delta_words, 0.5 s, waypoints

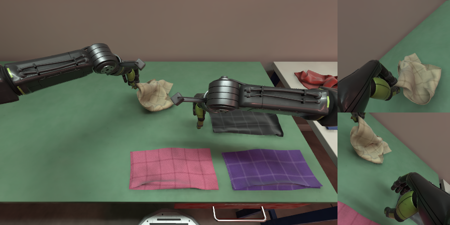R 104 469 342, -1 100 -9, -1 9 100, 46, tips 15 16 125, 21 77 126, 4 77 125, -12 78 122, -28 80 109. L -134 449 501, 9 100 4, -19 5 -98, 0, tips 14 -36 125, 21 -49 125, 4 -49 126, -13 -47 122, -27 -49 110. Base. Head 0 52. Camera 1405, 0 79 62, 100 0 0

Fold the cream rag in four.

R right 0 close 1t500499500i500500500m500499500r500499500l500500500 L right 3 up 36 near 5 tipaway 3 ccw 1 tipright 4t502480493i499510496m500505497r500499500l500500500 B500500500 E500500
